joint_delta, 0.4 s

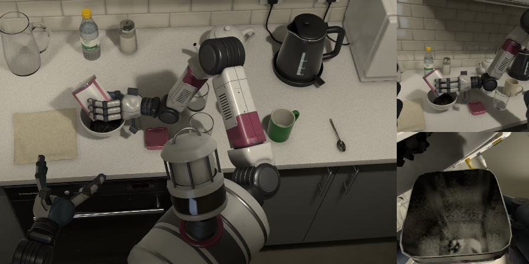R joints 132 28 4 114 -51 61 -69, 651 -224 132, 86 49 -12, -40 81 43, 68, tips 0 -47 145, 23 39 147, 0 39 147, -23 39 147. L joints 145 78 64 144 -67 -10 93, 403 92 385, 43 -90 -7, -90 -44 2, 126, tips 0 76 145, 23 -74 147, 0 -74 147, -23 -74 147. Torso joints 216. Camera -253 515 1695, 32 -46 -83, -77 -63 5

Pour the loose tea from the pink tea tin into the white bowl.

R526530525517547430621485t500521497i500489499m500489499r500488499
